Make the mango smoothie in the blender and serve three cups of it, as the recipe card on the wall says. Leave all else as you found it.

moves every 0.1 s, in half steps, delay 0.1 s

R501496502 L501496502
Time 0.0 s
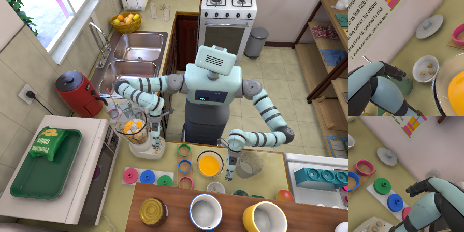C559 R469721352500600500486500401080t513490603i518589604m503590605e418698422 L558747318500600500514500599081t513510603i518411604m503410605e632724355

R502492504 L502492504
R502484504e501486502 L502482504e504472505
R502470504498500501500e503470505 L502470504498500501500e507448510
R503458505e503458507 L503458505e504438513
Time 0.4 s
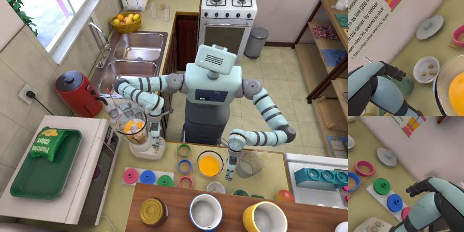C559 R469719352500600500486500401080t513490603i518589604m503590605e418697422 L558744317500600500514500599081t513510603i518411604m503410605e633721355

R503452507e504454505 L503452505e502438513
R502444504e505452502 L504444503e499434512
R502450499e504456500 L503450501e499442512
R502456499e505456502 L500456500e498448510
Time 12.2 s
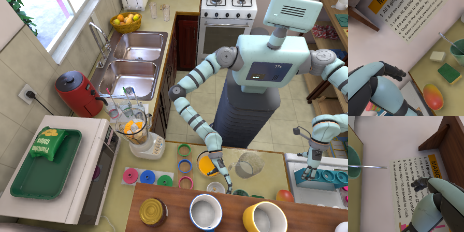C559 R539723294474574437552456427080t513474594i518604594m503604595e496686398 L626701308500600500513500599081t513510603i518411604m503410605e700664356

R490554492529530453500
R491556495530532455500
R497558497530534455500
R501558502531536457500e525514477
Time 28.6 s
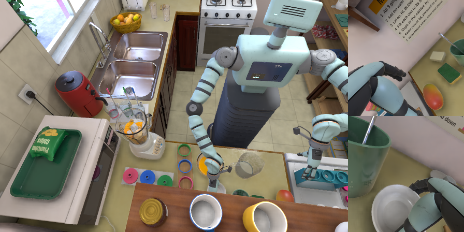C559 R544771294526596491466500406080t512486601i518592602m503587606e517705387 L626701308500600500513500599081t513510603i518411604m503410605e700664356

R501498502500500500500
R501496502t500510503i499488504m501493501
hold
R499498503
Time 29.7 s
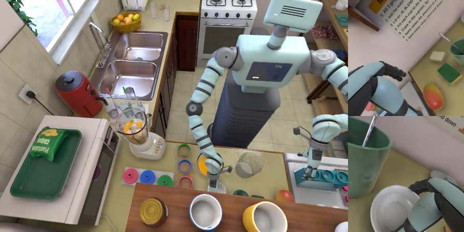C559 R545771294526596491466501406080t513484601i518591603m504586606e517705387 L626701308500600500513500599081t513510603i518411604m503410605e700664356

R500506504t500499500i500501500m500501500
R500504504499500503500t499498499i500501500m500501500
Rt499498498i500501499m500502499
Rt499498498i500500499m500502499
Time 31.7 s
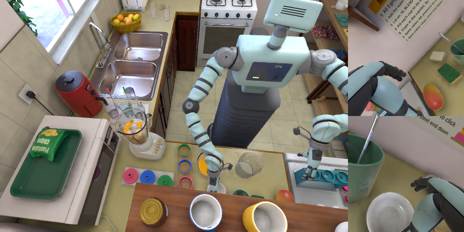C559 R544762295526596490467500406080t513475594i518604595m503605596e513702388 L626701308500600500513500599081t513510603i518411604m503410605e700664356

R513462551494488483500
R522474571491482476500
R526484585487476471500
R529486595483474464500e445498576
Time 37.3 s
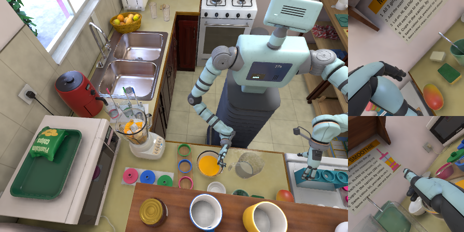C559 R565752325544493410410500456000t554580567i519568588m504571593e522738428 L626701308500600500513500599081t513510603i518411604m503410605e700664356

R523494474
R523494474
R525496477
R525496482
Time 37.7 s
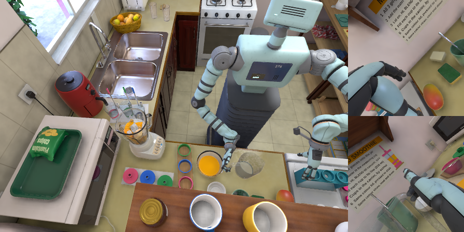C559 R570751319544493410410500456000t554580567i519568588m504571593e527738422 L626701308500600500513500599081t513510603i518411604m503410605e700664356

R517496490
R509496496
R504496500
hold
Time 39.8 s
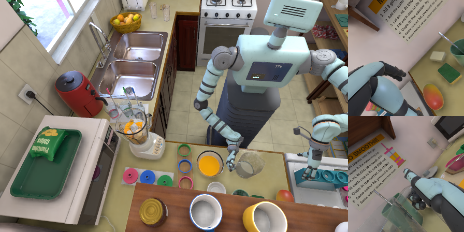C559 R574751316544493410410500456000t554581567i519544563m504542563e531739419 L626701308500600500513500599081t513510603i518411604m503410605e700664356

hold
Rm500500498
Ri500500498m500500498
Rm500500498
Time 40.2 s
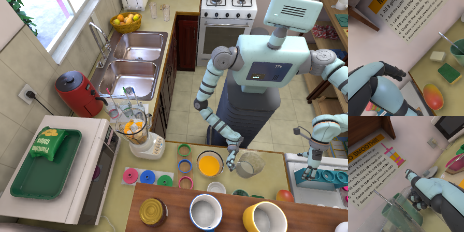C559 R574751316544493410410500456000t550582566i519543561m504542560e531739419 L626701308500600500513500599081t513510603i518411604m503410605e700664356

Rt501499501i500500498m500500498
Rt504498501i500500498m500500498
R499492498499500498500m500500498
R501484493498502496500i500500498m500500498
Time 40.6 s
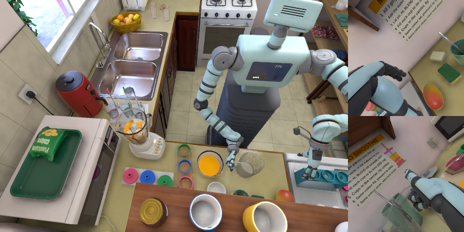C559 R574751316544493410410500456000t552581567i519544559m504543557e531739419 L626701308500600500513500599081t513510603i518411604m503410605e700664356

R503476488499506494500
R503470483498508492500i500500498m500500498
R501464479498510492500i500500498
R498460481498512492500i500500498m500500498
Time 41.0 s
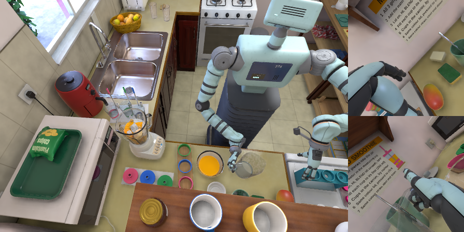C559 R574746312539490409408504460000t554580567i519543557m504543556e533739416 L626701308500600500513500599081t513510603i518411604m503410605e700664356

R482456491498516492500i500500497m500500497
R468454502498522492500e505500497
R453450513498526492500i500500496m500501496
R443448520498530490500m500501496
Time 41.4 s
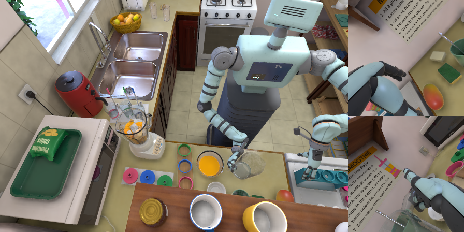C559 R569737310525487404404509473000t554580567i519541555m504543555e536739415 L626701308500600500513500599081t513510603i518411604m503410605e700664356

R442448523497532493500i501500496
R444448522497532493500i501501496m500501496
R447448523497532493500i501501496m500501496
R446450525497532493500i500501496
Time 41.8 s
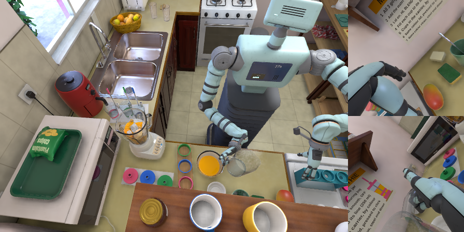C559 R555726315502484401401514496000t555580567i519539553m504542553e538741418 L626701308500600500513500599081t513510603i518411604m503410605e700664356

R442450531497532495500m500501496e516504501
R436448538498534496500i500501496e496498495
R433448545499534498500m500501496e495498498
R427448547500534500500
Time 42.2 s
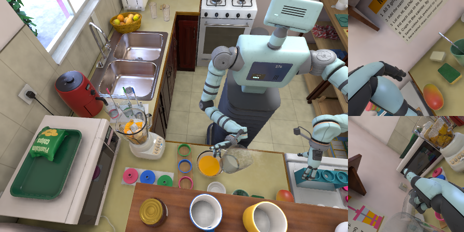C559 R541716322478484404403517520000t555580567i519539551m504541552e540741419 L626701308500600500513500599081t513510603i518411604m503410605e700664356

R426448550500534500500i501501496m500501496e499500503
R431450552500534500500e491496495
R433450551501536502500m500501496e502500495
R432452554502536504500e510502498
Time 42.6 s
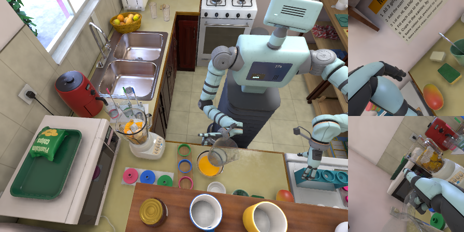C559 R525705333455484412411515543000t555580567i519538551m504541551e538741420 L626701308500600500513500599081t513510603i518411604m503410605e700664356

R433454560503536503500i500501496m500501496e497498497
R435456563503536503500e494498496
R436456563503536503500e506500495
R436458563503538503500m500501496e498496492
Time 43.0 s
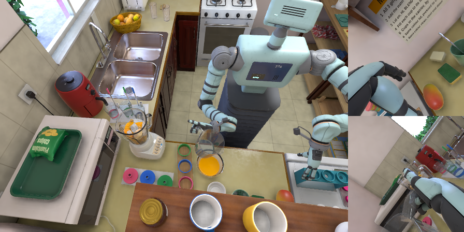C559 R509696346434485426425511565000t555580567i518537550m504540550e538742420 L626701308500600500513500599081t513510603i518411604m503410605e700664356

R441458563504538505500e488492488
R443456562506538504500e493494485
R444456564510538502500m501502496
R443456566512540503500
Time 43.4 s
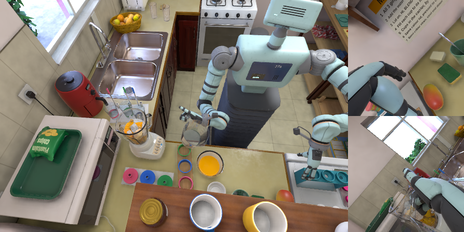C559 R495688360417486446445505584000t555580567i518537550m504540549e536741418 L626701308500600500513500599081t513510603i518411604m503410605e700664356

R443456568512542503500
R445454567514542502500
R448454564516542501500m500502496
R449454561518542501500
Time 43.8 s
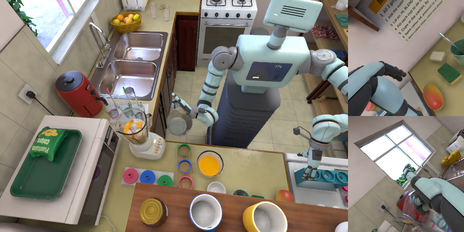C559 R482679375404489473473494596000t555580567i518536550m505540549e536739415 L626701308500600500513500599081t513510603i518411604m503410605e700664356

R451456560522542499500
R454456559522542496500i501503497
R456456558524540495500m500502496
R457456555525540493500
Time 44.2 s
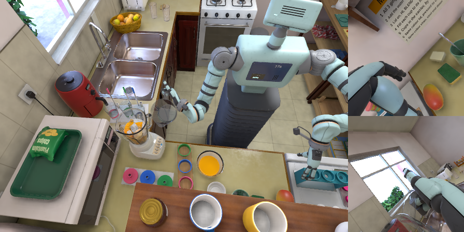C559 R470670388400493502504477597000t555580567i518536550m505539548e531735411 L626701308500600500513500599081t513510603i518411604m503410605e700664356

R463460553526540490500
R467464553525538488500m500502496
R473470552525534486500
R481476549525530486500
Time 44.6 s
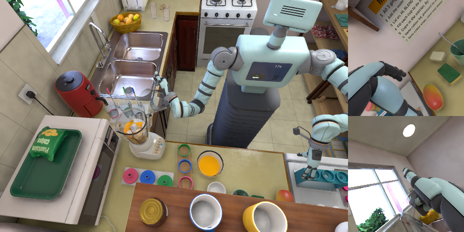C559 R462663401405497530529457586000t556580566i518536550m504539547e524731408 L626701308500600500513500599081t513510603i518411604m503410605e700664356

R487482539517524490500
R492488526510516493500
R499490512505506496500
hold
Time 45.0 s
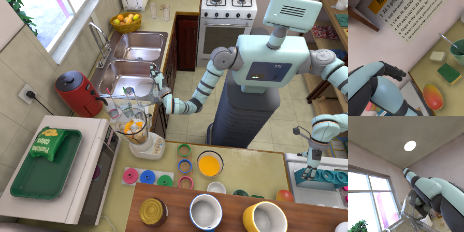C559 R459660408411499545538444574000t556580566i518536550m504539547e521730409 L626701308500600500513500599081t513510603i518411604m503410605e700664356

hold
R503496503
hold
hold
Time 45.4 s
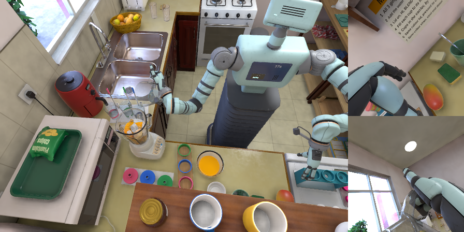C559 R459660408410500545537444574000t556580566i518536550m504539547e521730409 L626701308500600500513500599081t513510603i518411604m503410605e700664356

hold
R506496504
hold
R503494503
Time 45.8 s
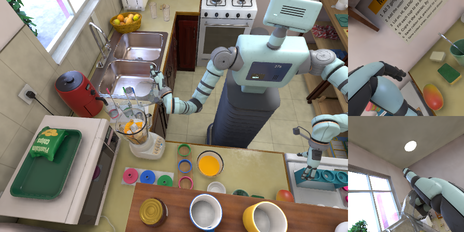C559 R459660408410500544537444574000t556580566i518536550m504539547e521730409 L626701308500600500513500599081t513510603i518411604m503410605e700664356

hold
hold
R497492495503500497500
R489486485509500491500
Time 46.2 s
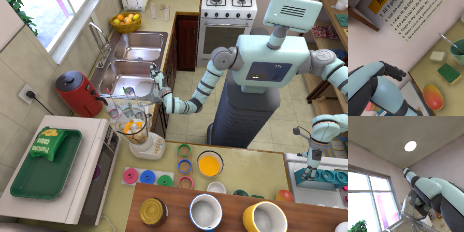C559 R459660408410500545537444574000t556580566i518536550m504539547e521730409 L626701308500600500513500599081t513510603i518411604m503410605e700664356

R478480471517500485500
R468476460523500478500e480474481
R463474453527500477500
R463474453527500477500
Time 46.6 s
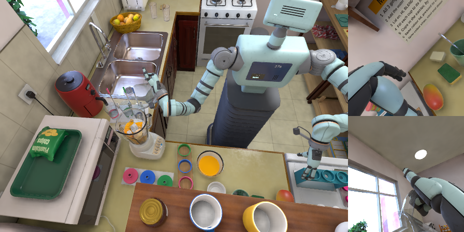C559 R453657402411504545531432566000t556580566i518536550m504539547e518726406 L626701308500600500513500599081t513510603i518411604m503410605e700664356

R468478460523498478500
R474482468520498482500
R482484475519498484500
R484488479517498485500
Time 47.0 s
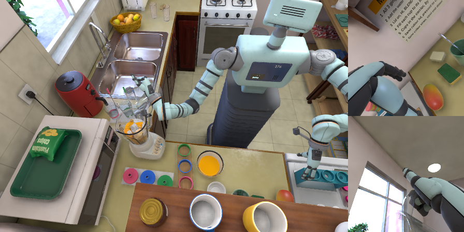C559 R445653391412509547518416551000t556580566i519536550m504539547e515720401 L626701308500600500513500599081t513510603i518411604m503410605e700664356

R484490479517498485500
R484490479517498485500
R484490479516500486500
R483492477515500484500
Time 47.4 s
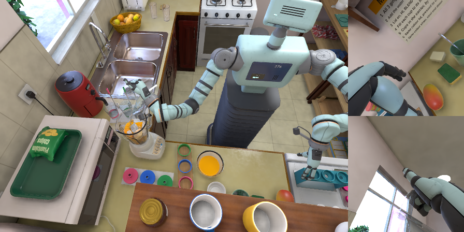C559 R440652386413513548508408539000t556580566i519536550m504538546e514717399 L626701308500600500513500599081t513510603i518411604m503410605e700664356

R483492477517498483500
R483492477517498485500
R483494477517498485500
R483492477517498485500
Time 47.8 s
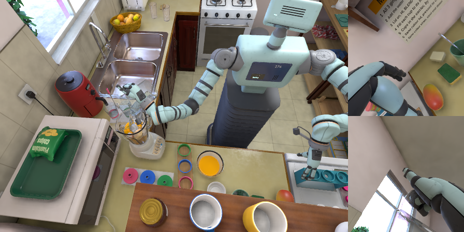C559 R436651380415516550498404527000t556580566i519536550m504538546e514714396 L626701308500600500513500599081t513510603i518411604m503410605e700664356

R481492478518500483500e491480491
R480494476518500483500e493480490
R482496475517498485500
R482496475517498485500
